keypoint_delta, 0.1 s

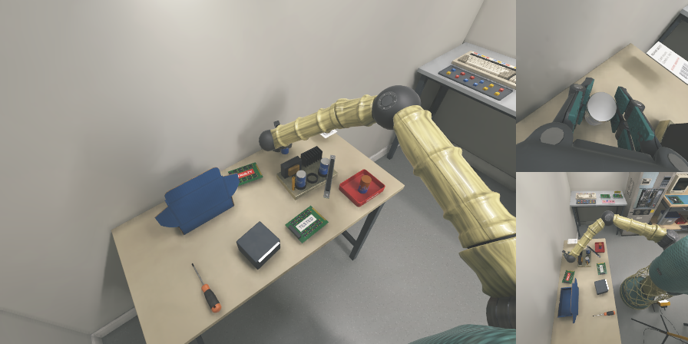R 55 902 925, 32 68 66, 90 0 -43, 39. Base. Camera 970, -7 77 63, 100 9 0

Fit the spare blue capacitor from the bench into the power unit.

R499500500509499496492499505 B500500500
